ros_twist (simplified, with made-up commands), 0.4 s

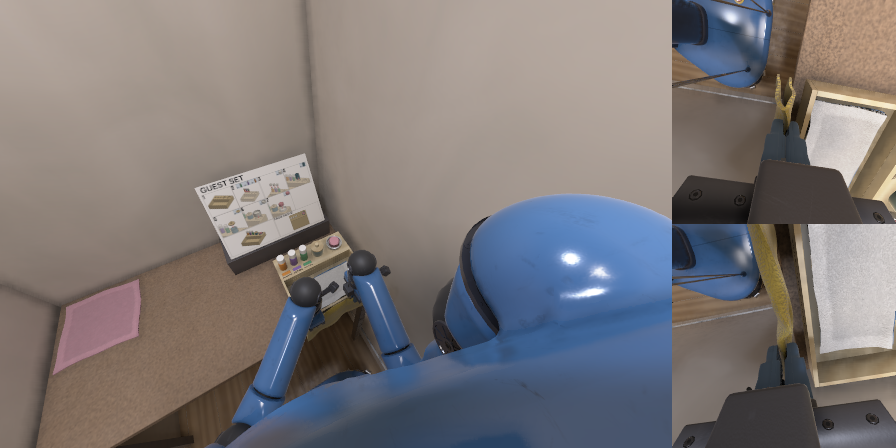R 335 -249 138, 0 0 -100, 100 0 0, 8. L 335 -85 138, 0 1 -100, 100 0 0, 4. Base. Camera 97 -38 911, 55 -31 -78, -49 -87 0

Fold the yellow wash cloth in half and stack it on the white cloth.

right_twist: {linear: {x: 0.080, y: -0.076, z: -0.045}, angular: {x: 0.00, y: 0.00, z: 0.00}}
right_gripper: {position: 0.008}
left_twist: {linear: {x: 0.078, y: -0.077, z: -0.043}, angular: {x: 0.00, y: 0.00, z: 0.00}}
left_gripper: {position: 0.001}
cmd_vel: {linear: {x: 0.000, y: 0.000}, angular: {z: 0.000}}
